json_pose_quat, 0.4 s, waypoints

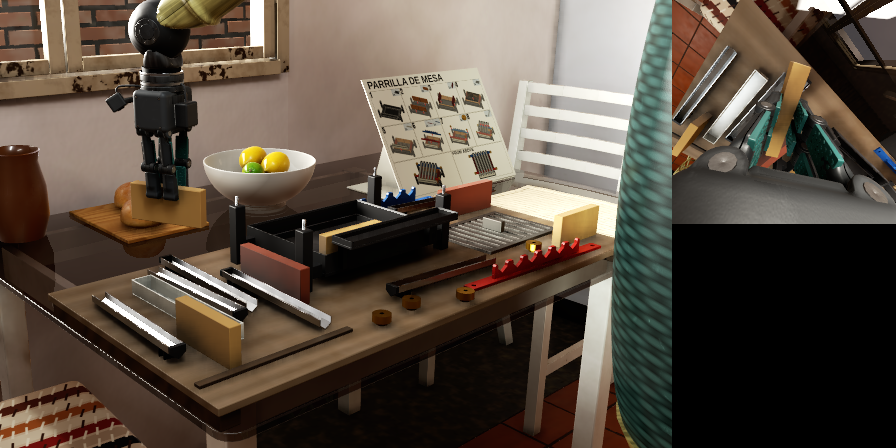R 907 -1 193, 0 0 -100, 34 -94 0, 18. Base. Camera -75 756 515, 62 -73 -30, -76 -65 2
{"arm": {"position": [0.907, -0.001, 0.193], "rotation": [0.002, 0.985, 0.170, 0.000], "gripper": 0.018}, "base": [0.000, 0.000, 0.000]}

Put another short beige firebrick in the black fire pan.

{"arm": {"position": [0.899, -0.085, 0.234], "rotation": [0.003, 0.931, 0.364, -0.003], "gripper": 0.000}}
